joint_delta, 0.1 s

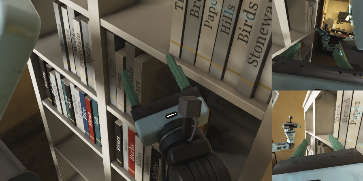R joints 61 28 -1 134 -98 57 -10, 408 -129 331, 42 88 22, 86 -46 23, 72. L joints 76 46 7 126 -62 77 -1, 328 203 362, 23 -97 -12, -97 -22 -7, 110. Torso joints 471. Camera 77 -428 693, 52 52 -68, 71 -70 1

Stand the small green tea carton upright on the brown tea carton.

R432440464523423435398500 L498500501500500500499500
